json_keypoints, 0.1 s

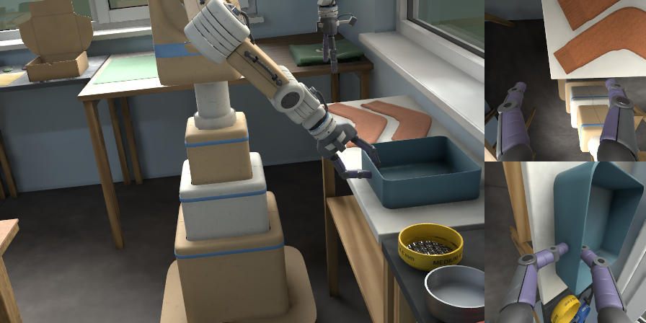R 351 -452 373, 63 1 -78, 78 0 63, 0, tips 0 -3 141, 0 11 148. L 379 154 481, 0 0 -100, 0 -100 0, 126, tips 0 75 146, 0 -74 147. Base. Camera 70 -1584 922, 0 92 -40, 99 -4 -10
{"right": {"points": [275.1, -453.8, 466.2, 342.9, -452.4, 366.7, 358.4, -452.4, 379.3], "thumb": [0.0, -3.3, 141.3], "index": [0.0, 11.2, 148.0]}, "left": {"points": [379.0, 154.0, 601.1, 379.1, 80.9, 481.1, 379.0, 227.0, 481.1], "thumb": [0.0, 74.6, 146.0], "index": [0.0, -74.0, 146.6]}, "base": [0.0, 0.0, 0.000]}

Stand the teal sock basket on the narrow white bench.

{"right": {"points": [275.3, -454.2, 462.3, 340.6, -452.9, 360.8, 361.0, -452.8, 377.2], "thumb": [0.0, -11.3, 142.3], "index": [0.0, 13.2, 147.0]}, "left": {"points": [379.5, 153.5, 601.1, 379.6, 80.4, 481.1, 379.5, 226.5, 481.1]}, "base": [0.3, 0.0, 0.000]}
